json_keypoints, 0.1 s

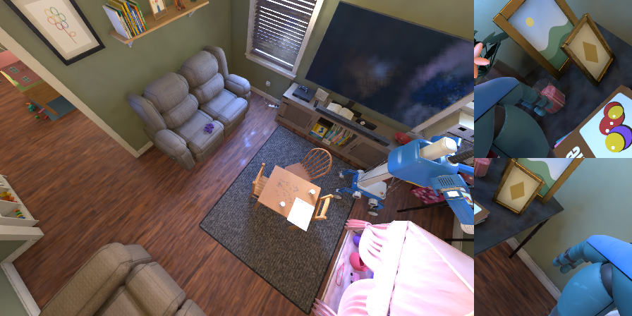R 586 -175 823, 0 0 -100, 100 0 0, 96, tips 15 -12 123, 21 106 124, 4 106 125. L 666 145 788, 11 1 -99, -99 -6 -11, 96, tips 15 12 123, 21 -106 124, 4 -106 125. Base. Camera -1323 -1392 2292, -19 42 -89, 89 46 3
{"right": {"points": [585.7, -175.4, 942.8, 527.5, -175.5, 822.9, 643.5, -175.4, 822.7], "thumb": [15.1, -12.0, 123.1], "index": [21.2, 105.6, 124.3], "middle": [4.1, 106.3, 125.3]}, "left": {"points": [653.2, 143.9, 907.2, 608.9, 141.2, 781.5, 724.0, 148.5, 794.3], "thumb": [15.2, 12.0, 123.1], "index": [21.2, -105.7, 124.2], "middle": [4.1, -106.2, 125.3]}, "base": [0.0, 0.0, 0.000]}

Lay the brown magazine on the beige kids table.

{"right": {"points": [586.0, -175.5, 942.6, 527.7, -175.6, 822.7, 643.7, -175.5, 822.5], "thumb": [15.0, -12.0, 123.1]}, "left": {"points": [692.9, 131.3, 872.4, 642.7, 127.3, 749.0, 758.1, 136.6, 756.3], "thumb": [15.1, 12.0, 123.1]}, "base": [-0.1, 0.0, 0.000]}
